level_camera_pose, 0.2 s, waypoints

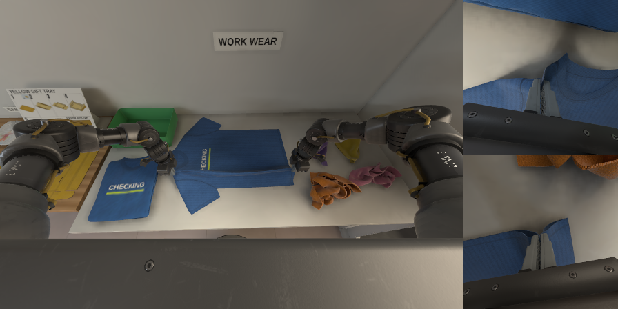R 326 717 390, 0 100 0, 2 0 -100, 3. L -308 717 373, 0 100 0, -3 0 100, 4. Base. Head 0 56. Camera 784, 0 83 56, 100 0 0
R581679347500600500502500400003 L423679343500600500497500600004 B500500500 E500500

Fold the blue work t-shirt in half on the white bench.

R581678348500600500502500400002 L423678344500600500497500600001
